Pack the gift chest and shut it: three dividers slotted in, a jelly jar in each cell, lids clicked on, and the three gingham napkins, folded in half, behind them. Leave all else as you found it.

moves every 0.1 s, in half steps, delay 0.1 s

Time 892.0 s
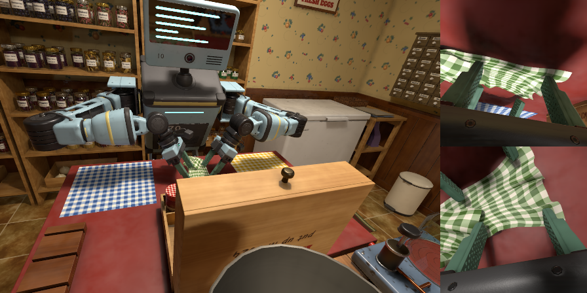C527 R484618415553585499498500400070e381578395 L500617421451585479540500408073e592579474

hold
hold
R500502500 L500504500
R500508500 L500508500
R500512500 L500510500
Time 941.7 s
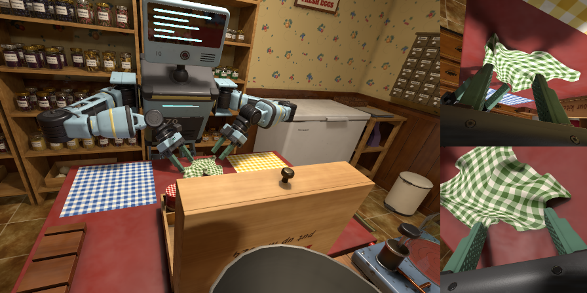C527 R480619429565573479469500405073e371583418 L508610441445577466554502416050e593577513

hold
hold
L501504499499504501500
L503508500497510503500
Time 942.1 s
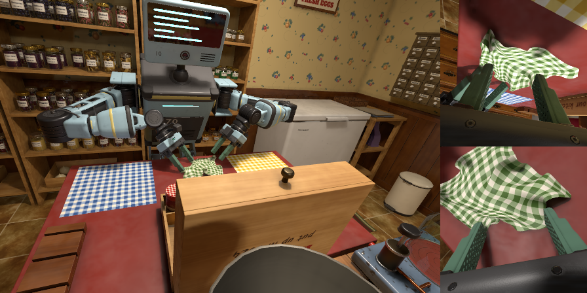C527 R480619429565573479469500405073e371583418 L507610440445576466553501415050e593576512

L504518504497516503500
L503526506497516503500
L503528503499512501500
L501526499499506501500
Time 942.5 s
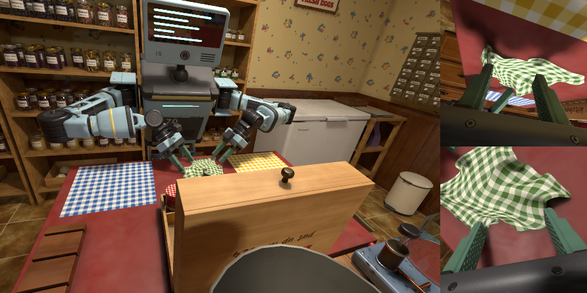C527 R480619429565573479469500405073e371583418 L508615441440575471544500410050e593579514

L499516499
L500506500
hold
hold
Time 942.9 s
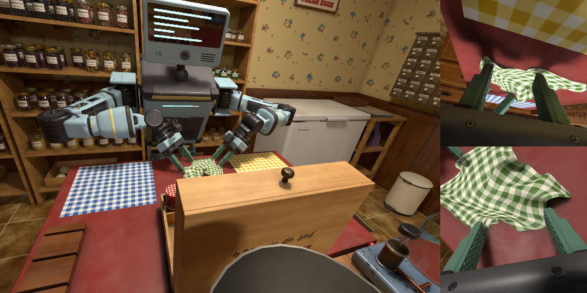C527 R480619429565573479469500405073e371583418 L508617441439574471542500409050e593581515

L500502497
L500506497
L500512497
L500514497
L500514497
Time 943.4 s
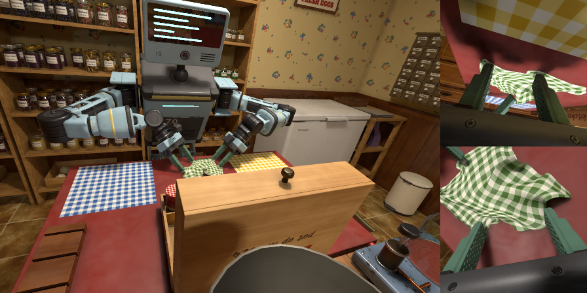C527 R480619429565573478469500405073e371583418 L508618441439574471542500409050e593582515

L500516497501500499500
hold
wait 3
R494514492502500504507 L500516497501500499510
R493516490502498504500
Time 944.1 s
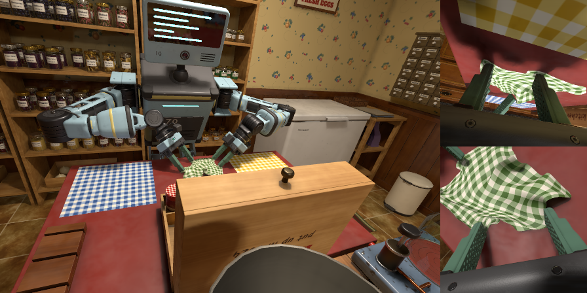C527 R480619429565573479469500405074e371583418 L508618441439573471542500409050e593582515

R493518493502494504500 L500518500503502497500
R490520493502490504500 L499518501
R487520491502488504500 L500520503503504497500
R485520489500488506500 L501520501
